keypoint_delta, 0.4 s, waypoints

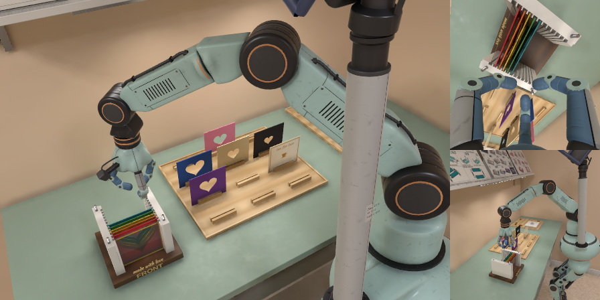R -246 690 711, -1 100 -2, -48 1 88, 28, tips 0 -23 133, 18 11 132, -18 11 132. Base. Camera 876, -2 62 78, 100 4 0

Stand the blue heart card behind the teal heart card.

R575519623504500498498499508t500498500i503502500m497502500 B500500500
